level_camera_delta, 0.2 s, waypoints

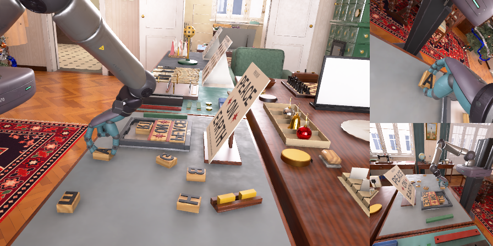R -219 408 801, 0 100 0, -98 0 20, 47, tips 15 16 124, 23 78 125, 7 78 125, -10 40 63, -21 39 57. Base. Camera 434, 2 36 93, 100 -5 0

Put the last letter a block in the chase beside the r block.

R500483501500500500485t501510498i499493500m499494499r500500497l501501498 B500500500
